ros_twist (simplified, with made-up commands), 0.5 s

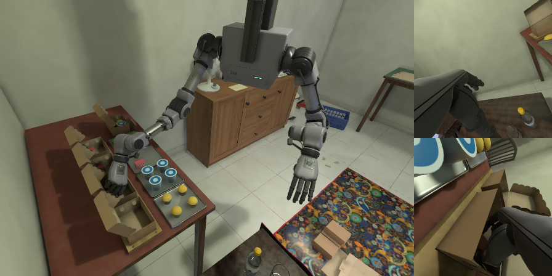R 690 -354 833, 45 -40 -80, 57 82 -9, 15, tips 15 26 124, 22 68 125, 5 43 70, -11 40 63, -27 38 57. L 420 340 956, 18 0 -98, -98 0 -18, 96, tips 15 12 123, 26 -105 124, 5 -106 125, -16 -106 122, -40 -102 103. Base. Camera 1064 248 1583, -74 -33 -59, -44 90 5

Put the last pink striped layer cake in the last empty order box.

right_twist: {linear: {x: 0.001, y: 0.003, z: 0.007}, angular: {x: -0.26, y: 0.14, z: 0.01}}
right_gripper: {position: 0.018}
right_thumb: {thumb_x: 0.000, thumb_y: -0.003, thumb_z: 0.000}
right_index: {index_x: 0.000, index_y: 0.003, index_z: 0.000}
right_middle: {middle_x: 0.000, middle_y: 0.000, middle_z: 0.005}
right_ring: {ring_x: 0.000, ring_y: 0.000, ring_z: 0.004}
right_little: {little_x: 0.000, little_y: 0.000, little_z: 0.004}
left_twist: {linear: {x: 0.000, y: 0.000, z: 0.000}, angular: {x: 0.00, y: 0.00, z: 0.00}}
left_gripper: {position: 0.096}
left_thumb: {thumb_x: 0.000, thumb_y: 0.000, thumb_z: 0.000}
left_index: {index_x: 0.000, index_y: 0.000, index_z: 0.000}
left_middle: {middle_x: 0.000, middle_y: 0.000, middle_z: 0.000}
left_ring: {ring_x: 0.000, ring_y: 0.000, ring_z: 0.000}
left_little: {little_x: 0.000, little_y: 0.000, little_z: 0.000}
cmd_vel: {linear: {x: 0.000, y: 0.000}, angular: {z: 0.000}}
